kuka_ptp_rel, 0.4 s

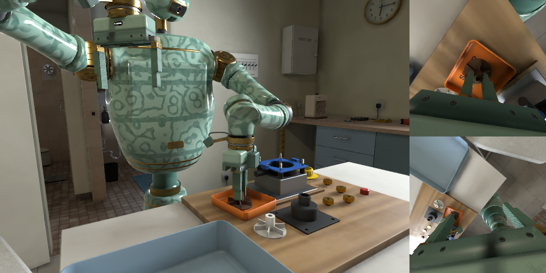R joints 116 45 -92 112 -112 119 -113, 413 -190 337, 0 0 -100, -64 -77 0, 110. L joints 57 20 -68 95 96 -121 -41, 436 67 54, -1 -1 -100, -53 85 0, 19. Torso joints 378. Base. Camera 946 -285 309, -88 44 -17, 45 89 -2

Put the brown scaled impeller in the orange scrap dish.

R: PTP_REL {A1 -0.01, A2 -0.04, A3 -0.02, A4 -0.07, A5 -0.01, A6 0.00, A7 -0.04}
L: PTP_REL {A1 -0.24, A2 -0.04, A3 0.03, A4 -0.24, A5 -0.42, A6 0.30, A7 -0.39}
L: GRIP(0.0)
